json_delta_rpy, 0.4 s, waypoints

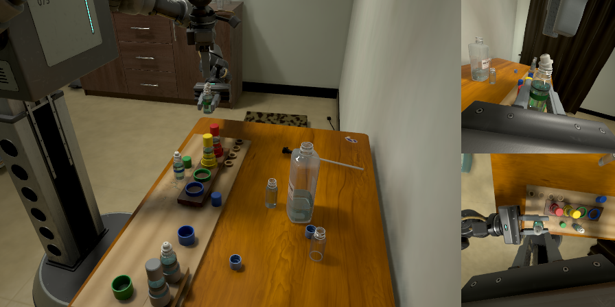R 439 134 257, 0 0 -100, 39 -92 0, 27. L 442 115 159, 17 -98 0, -98 -17 0, 28. Base. Camera 794 -728 590, -26 79 -55, 95 31 -2

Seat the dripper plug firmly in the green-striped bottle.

{"right": {"position": {"x": -0.3, "y": 0.4, "z": -6.9}, "rotation": {"roll": -0.2, "pitch": 0.1, "yaw": 0.1}}, "left": {"position": {"x": 7.9, "y": 4.5, "z": 0.3}, "rotation": {"roll": 5.1, "pitch": -9.6, "yaw": -0.5}, "grip": 0.17}}
